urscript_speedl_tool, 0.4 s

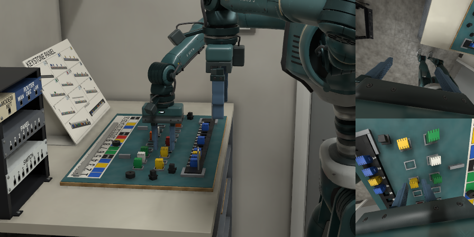R -49 559 1550, 0 100 0, -99 0 14, 35. L 77 306 1084, 0 100 0, 14 0 99, 110. Base. Camera 1487, -1 30 96, 100 2 0

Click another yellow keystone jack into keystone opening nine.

speedl(in_tool([0.001, 0.000, 0.025, 0.00, 0.00, 0.00]), a=5) # right
rq_move(173) # right
speedl(in_tool([0.000, 0.000, 0.000, 0.00, 0.00, 0.00]), a=5) # left
rq_move(0) # left
set_base([0.000, 0.000, 0.000])
